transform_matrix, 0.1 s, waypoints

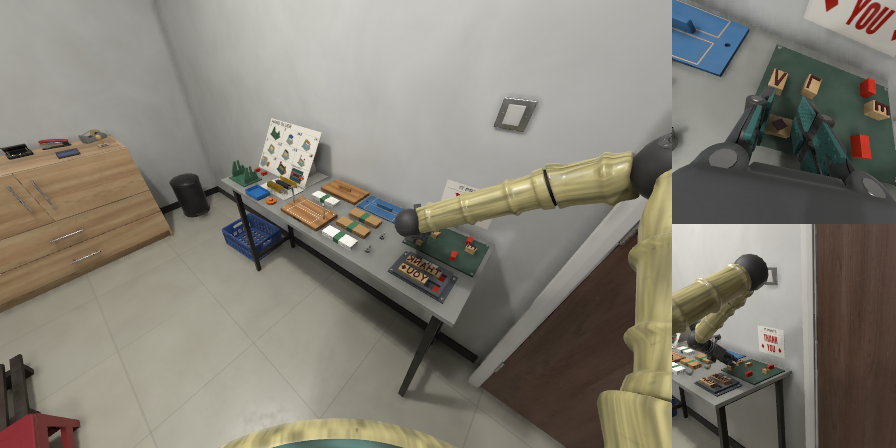R 835 -340 47, 58 -46 -67, -63 -78 0, 32. Base. Camera 137 -3 641, 79 -2 -61, -2 -100 0
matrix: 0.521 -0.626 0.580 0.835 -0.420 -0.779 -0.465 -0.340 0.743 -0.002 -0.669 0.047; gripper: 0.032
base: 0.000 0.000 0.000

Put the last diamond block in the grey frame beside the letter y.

matrix: 0.613 -0.519 0.596 0.815 -0.365 -0.855 -0.369 -0.338 0.701 0.009 -0.713 0.081; gripper: 0.023
